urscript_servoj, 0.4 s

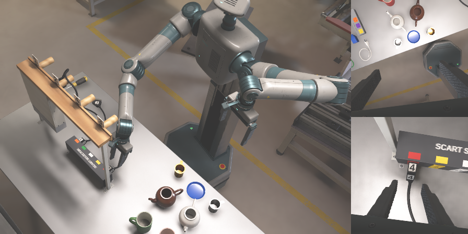R joints 63 0 -80 59 51 -73 48, 723 79 104, 25 6 -97, 21 -98 0, 52. L joints 8 123 14 116 129 -94 29, 377 455 621, 0 0 -100, 0 -100 0, 128. Torso joints 882. Base. Camera 1119 923 1773, -40 -44 -80, -82 56 10
servoj([1.0981, -0.0046, -1.4015, 1.0239, 0.8843, -1.2806, 0.8403]) # right
rq_move(152) # right
servoj([0.1399, 2.1473, 0.2459, 2.0295, 2.2570, -1.6325, 0.5147]) # left
rq_move(0) # left
set_torso([0.882])
set_base([0.000, 0.000, 0.0000])

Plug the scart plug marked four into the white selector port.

servoj([1.0908, -0.0526, -1.3980, 0.8949, 0.8897, -1.2255, 0.7762]) # right
rq_move(164) # right
servoj([0.1397, 2.1466, 0.2454, 2.0287, 2.2564, -1.6328, 0.5138]) # left
